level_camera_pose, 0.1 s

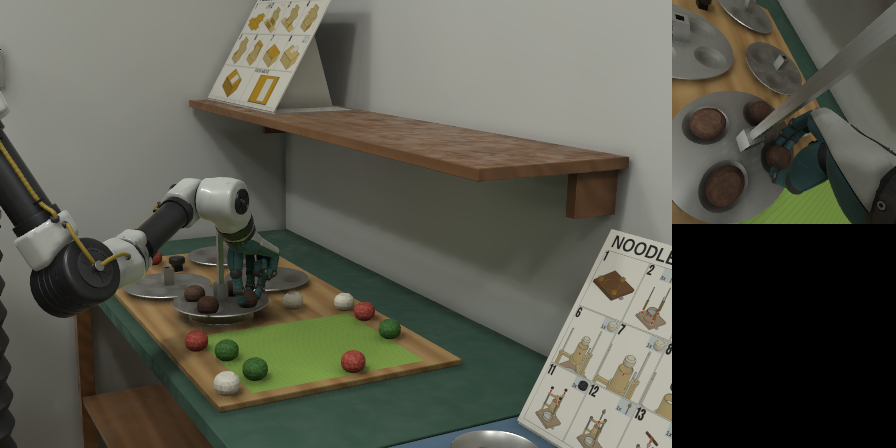R -158 479 1554, 0 100 0, 39 0 92, 29, tips 14 23 124, 24 67 126, 6 67 126, -10 42 57, -22 41 52. Base. Camera 540, 0 22 98, 100 -1 0
R460620639500600500539500592029t500500500i500500500m500500500r500500500l500500500 B500500500

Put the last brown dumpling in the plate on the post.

R460619639500600500539500592036t500496500i500504500m500504500r500499500l501499501
